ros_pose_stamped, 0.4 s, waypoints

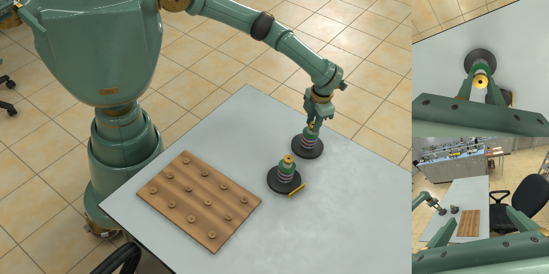R 411 -130 580, 59 65 -48, 75 -66 4, 110. L 346 640 115, 1 -1 -100, 99 11 1, 30. Base. Camera 1210 119 1106, -66 12 -74, 19 98 0
right_pose: {position: {x: 0.4115, y: -0.1300, z: 0.5804}, orientation: {x: -0.781, y: -0.364, z: -0.469, w: 0.195}}
right_gripper: {position: 0.1100}
left_pose: {position: {x: 0.3462, y: 0.6398, z: 0.1153}, orientation: {x: 0.668, y: 0.744, z: 0.000, w: 0.004}}
left_gripper: {position: 0.0304}
base: {forward: 0.0000, left: 0.0000, turn_left: 0.000}

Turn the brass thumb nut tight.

right_pose: {position: {x: 0.4107, y: -0.1302, z: 0.5803}, orientation: {x: -0.780, y: -0.363, z: -0.470, w: 0.195}}
left_pose: {position: {x: 0.3461, y: 0.6398, z: 0.1155}, orientation: {x: 0.923, y: 0.385, z: 0.005, w: 0.004}}
left_gripper: {position: 0.0000}
base: {forward: 0.0002, left: -0.0001, turn_left: -0.001}
